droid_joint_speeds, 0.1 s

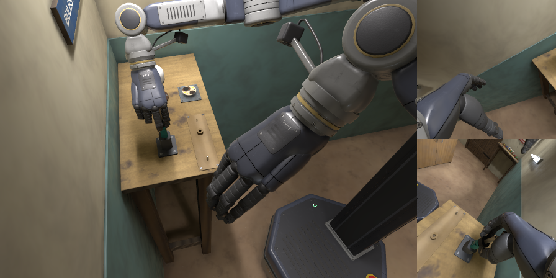R joints 49 66 -63 39 91 -91 -97, 545 -372 114, 0 -1 -100, 15 99 0, 18, tips 15 29 125, 24 61 126, 6 62 126, -10 40 66, -21 39 60. L joints 6 82 -78 93 45 -98 79, 492 -50 274, 0 0 -100, -100 0 0, 96, tips 15 12 123, 21 -106 124, 4 -106 125, -13 -107 122, -28 -104 102. Torso joints 691. Base. Camera 628 101 619, -26 -57 -78, -91 42 0

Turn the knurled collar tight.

[0.73, -0.58, -0.06, 1.40, -0.78, 1.02, 2.27, 0.96, 0.004, 0.059, -0.007, -0.007, -0.023, -0.007, 0.000, 0.000, 0.000, 0.000, 0.000, 0.000, 0.000, 0.000, 0.000, 0.01, 0.00, 0.00, -0.01, 0.00, 0.01, -0.01, 0.00, 0.000, 0.000, 0.000, 0.000, 0.000, 0.000, 0.000, 0.000, 0.000, 0.000, 0.000, 0.000, 0.000, 0.000, 0.000, 0.000, 0.000, 0.000, 0.00]
